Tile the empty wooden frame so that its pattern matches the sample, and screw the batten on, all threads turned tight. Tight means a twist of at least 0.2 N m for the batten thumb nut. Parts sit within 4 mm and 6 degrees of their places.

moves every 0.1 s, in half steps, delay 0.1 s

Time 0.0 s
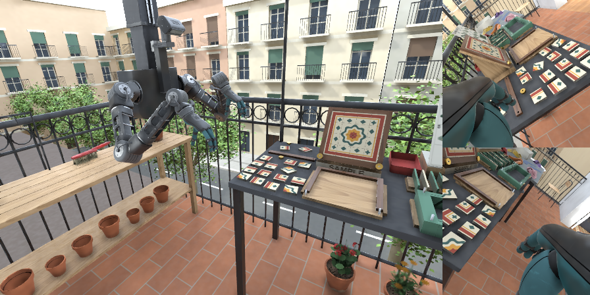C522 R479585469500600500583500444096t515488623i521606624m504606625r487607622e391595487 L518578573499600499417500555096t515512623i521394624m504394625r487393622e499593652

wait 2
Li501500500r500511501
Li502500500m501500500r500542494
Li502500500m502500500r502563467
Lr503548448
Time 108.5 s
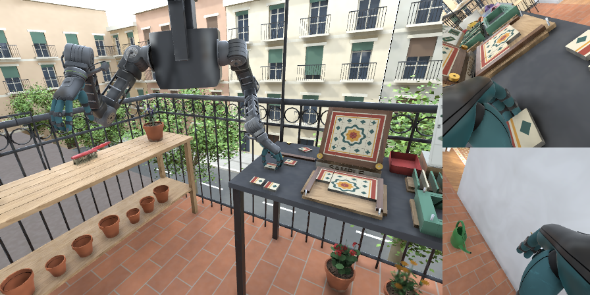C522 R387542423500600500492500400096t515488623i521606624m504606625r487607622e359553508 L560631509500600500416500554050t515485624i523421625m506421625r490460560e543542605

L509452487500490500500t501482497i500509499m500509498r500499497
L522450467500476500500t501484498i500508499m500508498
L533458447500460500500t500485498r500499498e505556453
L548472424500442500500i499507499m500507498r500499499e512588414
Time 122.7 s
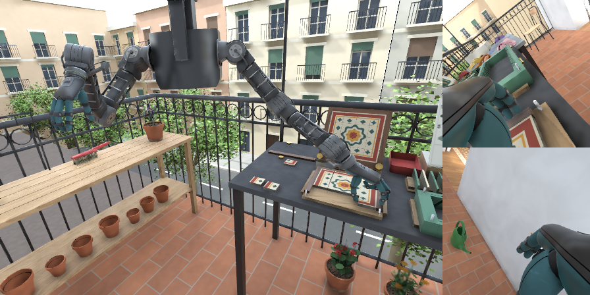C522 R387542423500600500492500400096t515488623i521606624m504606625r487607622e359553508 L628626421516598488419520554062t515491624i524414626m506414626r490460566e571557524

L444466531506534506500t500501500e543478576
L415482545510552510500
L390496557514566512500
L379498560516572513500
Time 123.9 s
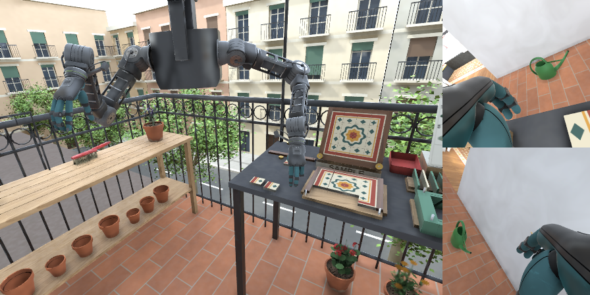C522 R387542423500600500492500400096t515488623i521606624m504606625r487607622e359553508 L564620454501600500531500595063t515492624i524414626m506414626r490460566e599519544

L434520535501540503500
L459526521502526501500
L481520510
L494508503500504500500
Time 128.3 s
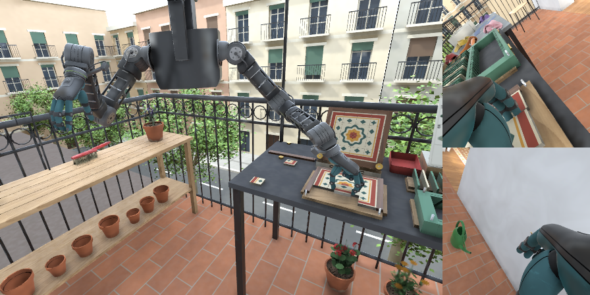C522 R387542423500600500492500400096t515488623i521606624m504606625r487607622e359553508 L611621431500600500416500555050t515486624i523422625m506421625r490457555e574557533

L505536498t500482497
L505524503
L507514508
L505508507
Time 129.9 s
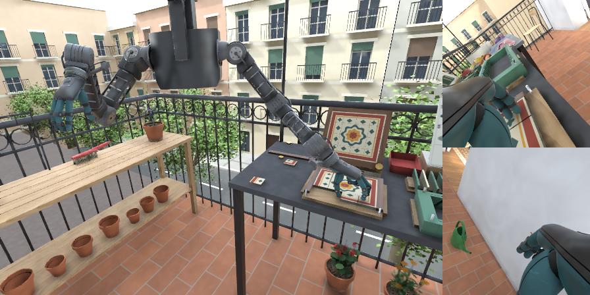C522 R387542423500600500492500400096t515488623i521606624m504606625r487607622e359553508 L618627427518598489418521554064t515494624i524415626m507415626r490459564e571559532

L503500499t500497500r500500502
Lt500496500r500500501
L500500500t499495500
L496496503
L490488506t499494500
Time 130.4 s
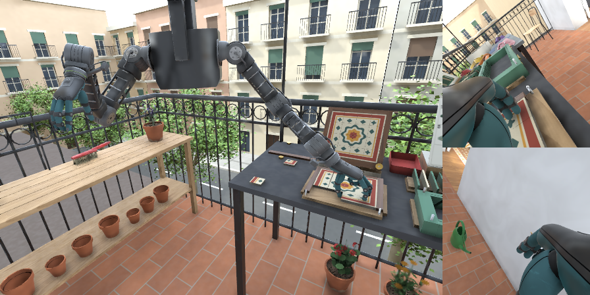C522 R387542423500600500492500400096t515488623i521606624m504606625r487607622e359553508 L618627428517598489418521554064t515494624i524415626m507415626r490460566e571559533

L483472511501506503500
L473462517503514504500t500498500
L450470530505530507500t500502500
L423486542510544510500e543460571
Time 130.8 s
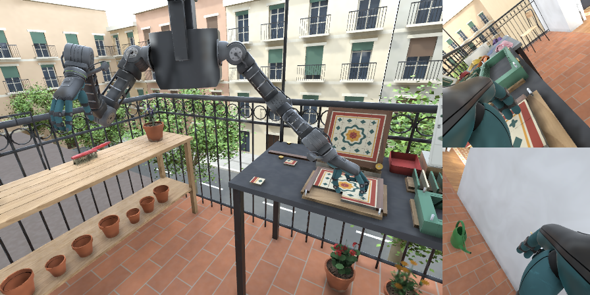C522 R387542423500600500492500400096t515488623i521606624m504606625r487607622e359553508 L614621430515598489422519559059t515489624i524415626m507415626r490460566e575557541

L403496554514554512500e551444570
L395498559516560513500e554434561
L393500560516562513500e552426546
L391502559515562510500e552424530
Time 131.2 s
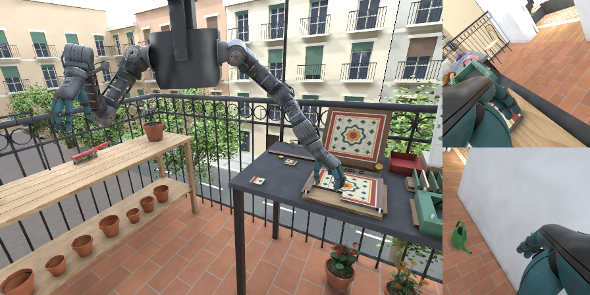C522 R387542423500600500492500400096t515488623i521606624m504606625r487607622e359553508 L594620441504600494449507586061t514491624i524415626m507415626r490460566e585544554

L390500561511562506500
L389500563505562503500
L389500563504562502500
L389502563501562503500
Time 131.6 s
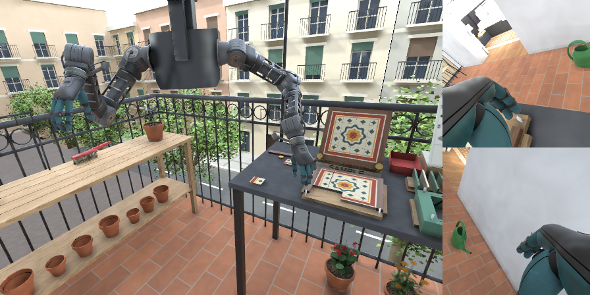C522 R387542423500600500492500400096t515488623i521606624m504606625r487607622e359553508 L571619454501600500490501600061t514491624i524415626m507415626r490460566e592531558

L390500561501562503500
L392502562501560503500
L403506554502554501500
L418514547500546500500
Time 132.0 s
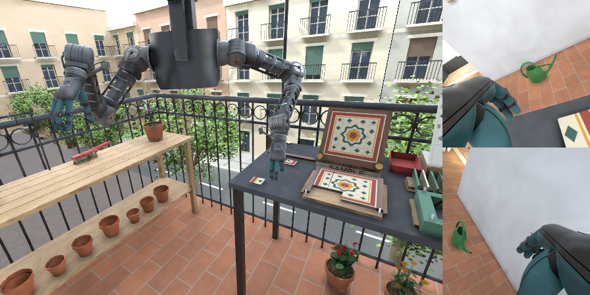C522 R387542423500600500492500400096t515488623i521606624m504606625r487607622e359553508 L546620468500600500536500593061t514491624i524415626m507415626r490460566e597523554

L442522532499532502500
L464528521501520503500
L484518509502510501500
L495508502
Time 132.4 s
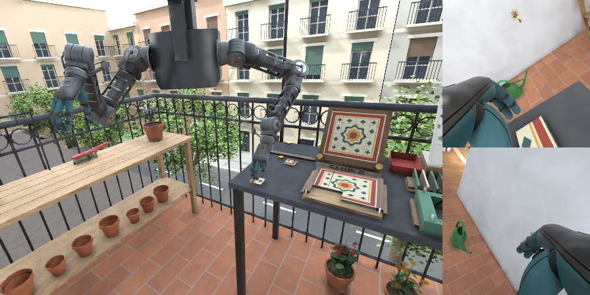C522 R387542423500600500492500400096t515488623i521606624m504606625r487607622e359553508 L538624473500600500551500586061t514491624i524415626m507415626r490460566e597523550

hold
L499500502
hold
hold
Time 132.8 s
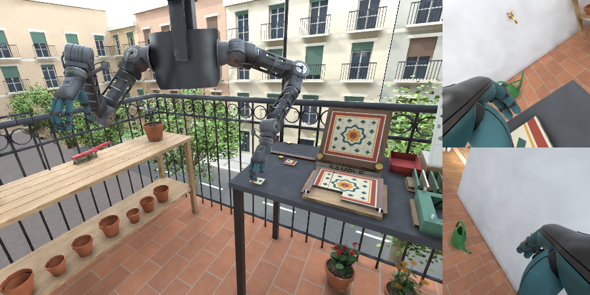C522 R387542423500600500492500400096t515488623i521606624m504606625r487607622e359553508 L537624473500600500552500585061t514491624i524415626m507415626r490460566e597523550

L500526500
L497548501500498500500t501499500
L495544502t501495500i500502500m500503500r500500499
L496524503i500504500m500505500r500501500
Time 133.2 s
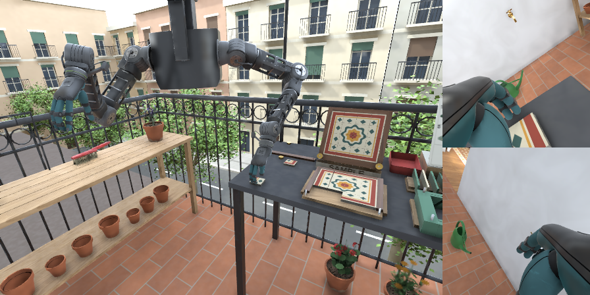C522 R387542423500600500492500400096t515488623i521606624m504606625r487607622e359553508 L537631473500600500551500586061t515490624i524415626m507415626r490460566e594529551

Lt500495500i500504500m500505500r500500501
L503504499t500502500i500505500m500505500r500500501
Li500505500m500505500
L502502501500498500500t500495500i500502500m500502500r500500499
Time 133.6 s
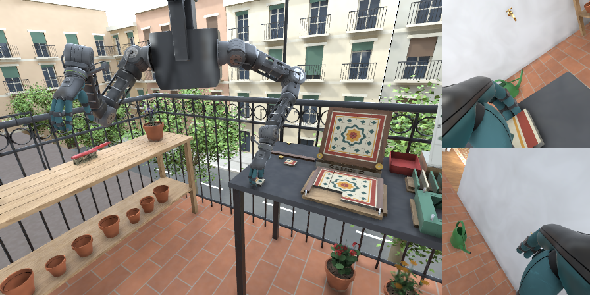C522 R387542423500600500492500400096t515488623i521606624m504606625r487607622e359553508 L536632473500600500551500586054t515488624i524419626m507420625r490460566e594530551

Lt501480498i499507499m499508498r500500497
Lt502468493i499513497m499513496
Lt502468492i499516497m499515495r500500497
Lt502469493m500516496r500500497
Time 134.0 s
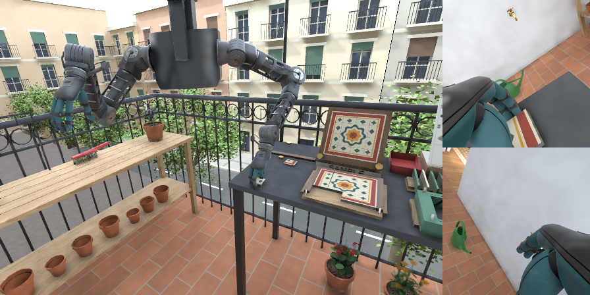C522 R387542423500600500492500400096t515488623i521606624m504606625r487607622e359553508 L537632473500600500551500586049t515485624i523421625m506421625r490460564e594531552

L500494500t502473494i499515498m500514497r500500497
L500482500t501476496i499512499m500512498r500500497
L505466496500498500500t501479496i499510499m499510498r500499497
L514454491500492500500t501482497i499509499m499509498r500499497
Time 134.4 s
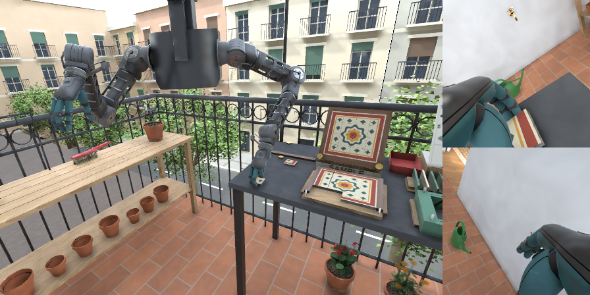C522 R387542423500600500492500400096t515488623i521606624m504606625r487607622e359553508 L537630473500600500550500586050t515486624i524421625m507421625r490460560e595528552

L534450480500476500500t501485498i499507499m500508498
L557456470500460500500t500486498i500508499r500499498
L581470455500444500500
L600484445500432500500t501484498r500499499e466548545
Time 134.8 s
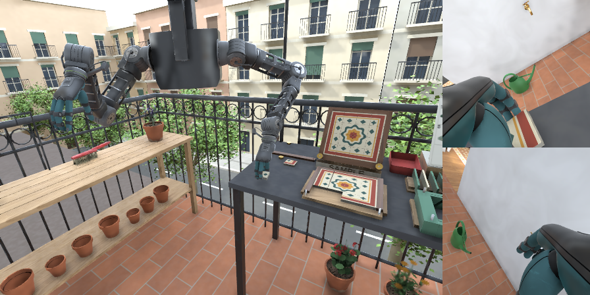C522 R387542423500600500492500400096t515488623i521606624m504606625r487607622e359553508 L545621469499600500532500595050t515486624i524421625m507421625r490458557e594527559

L607494440501426498500t501483498i499508499m499509498r500499499e457566534
L608498438499426497500e453576516
L607500440498424499500e450580496
L607500440498424499500t501482497i499509499
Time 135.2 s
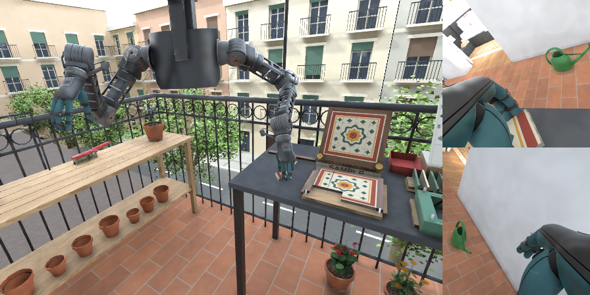C522 R387542423500600500492500400096t515488623i521606624m504606625r487607622e359553508 L570619455499600500474500597050t515486624i524421625m506421625r490457556e585541562

L608500438499424497500
L606500439501426498500
L594500444501434498500
L579502454499446497500e476534430
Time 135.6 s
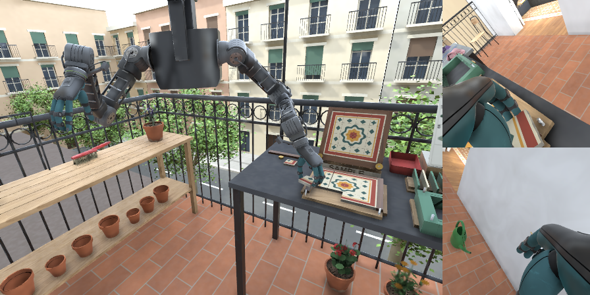C522 R387542423500600500492500400096t515488623i521606624m504606625r487607622e359553508 L591620443499600501430499571050t515486624i523421625m506421625r490457555e577554551

L556506467499460497500
L536508479499474497500
L516506488
L505502496500496500500
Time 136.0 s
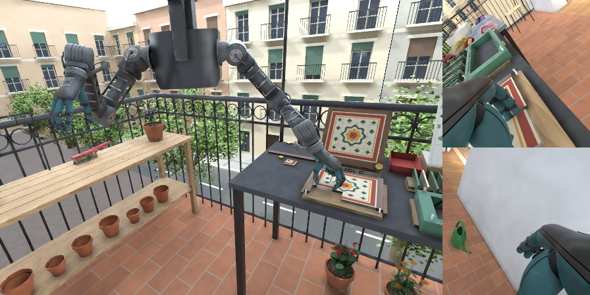C522 R387542423500600500492500400096t515488623i521606624m504606625r487607622e359553508 L600621439500600500417500555050t515486624i523421625m506421625r490457555e574557543

L501500498
hold
L498504499
L502518496499502497500
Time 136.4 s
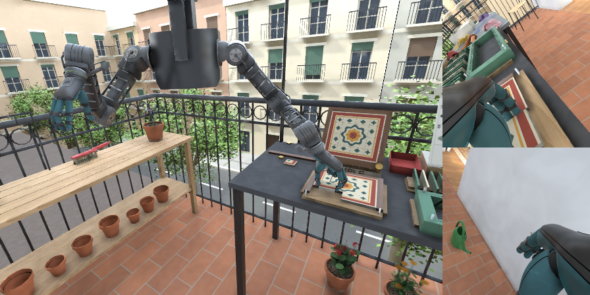C522 R387542423500600500492500400096t515488623i521606624m504606625r487607622e359553508 L600621438499600500416499555050t515486624i523421625m506421625r490457555e574558542

L503532495500504496500
L504532497
L504524502
L507516508498500499500
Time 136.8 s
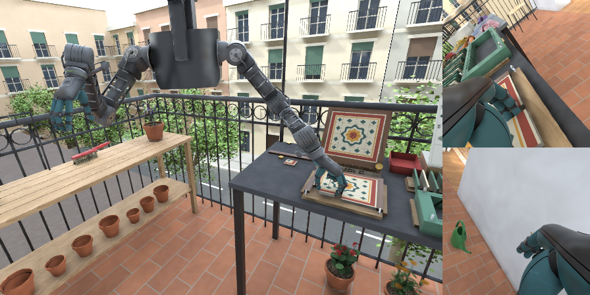C522 R387542423500600500492500400096t515488623i521606624m504606625r487607622e359553508 L601627438501600500417501556050t515486624i523421625m506421625r490457555e572559541

L507508508
L504506505
Lt500486498i500507499m500507498
L501502503499500497500t500495500i500502500m500502500
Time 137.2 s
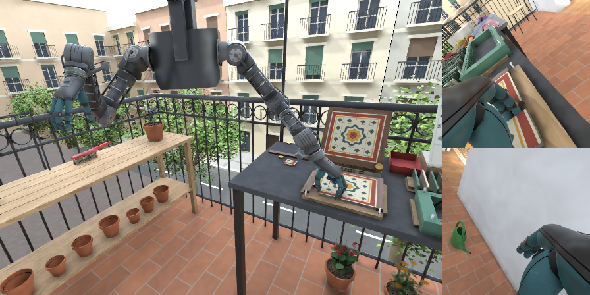C522 R387542423500600500492500400096t515488623i521606624m504606625r487607622e359553508 L601629438502600499417502556050t516486624i524421625m506421625r490457555e572559542

L499498502495500493500t500501500i500499500m500499500
L495494502488498480500t500503500i500497500m500497500
L494490499479496471500t500505500i500495500m500495500
L507492492485496478500t499505500i500494500m500494500r500502505
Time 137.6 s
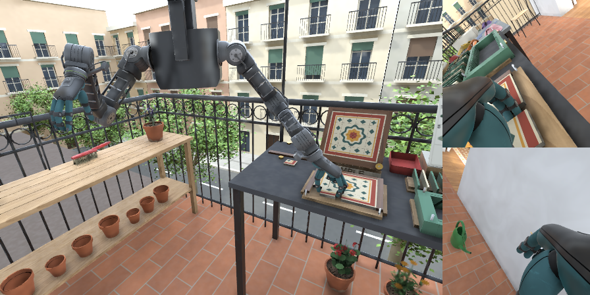C522 R387542423500600500492500400096t515488623i521606624m504606625r487607622e359553508 L601628438511599494418513555055t516489624i524419625m506419625r490457555e569561545

L522498485i500497500m500497500r500501505
L533500481497500496500t500502500r500501506
L528502486r500501505e511492483
L516502495t500497500r500501505e509494491
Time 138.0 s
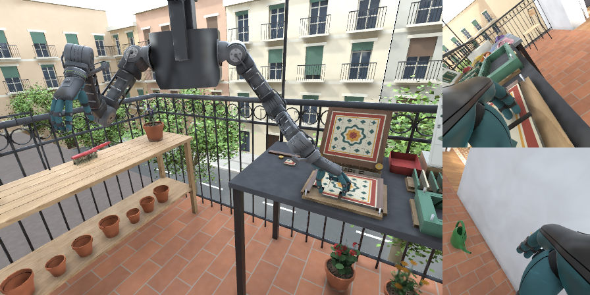C522 R387542423500600500492500400096t515488623i521606624m504606625r487607622e359553508 L606627435518598488418521553066t515495624i524414625m506415625r490459562e569561543

hold
Lt500495500
L500502500
Lt500494500
